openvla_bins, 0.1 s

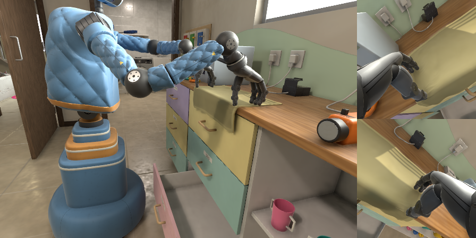R 244 -66 710, 0 95 32, 96 -9 27, 60, tips 17 6 124, 27 81 124, 6 83 124, -16 82 121. L 144 -184 1046, 2 97 26, -96 9 -26, 66, tips 16 -1 123, 27 -83 125, 6 -85 124, -16 -84 121. Camera 1021, 3 -94 -33

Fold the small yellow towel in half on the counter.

128 128 128 128 128 128 30 129 137 125 127 122 126 128 124 127 128 128 128 128 128 128 128 128 128 38 129 119 125 127 133 127 128 131 128 128 128 128
